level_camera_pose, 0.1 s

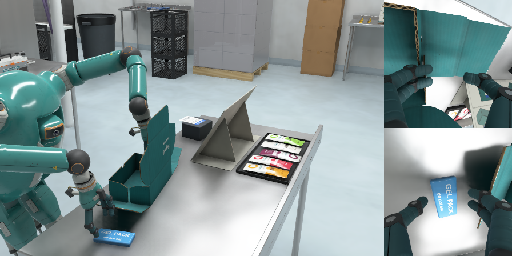R -269 735 1042, 20 97 17, 24 -21 95, 71, tips 0 -45 145, 12 43 146, -12 44 147. L -137 719 1515, 27 93 23, 19 -28 94, 48, tips 0 33 130, 12 -32 131, -12 -32 131. Base. Camera 797, 0 37 93, 100 -1 0
R433684510520597517524479595071t500500500i500500500m500500500 L466680629527593523519472594048t500500500i500500500m500500500 B500500500

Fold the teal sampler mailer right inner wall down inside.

R434678516519597517523479595072i500501500m500499500 L465682629527593525520470593051i500497501m500497502
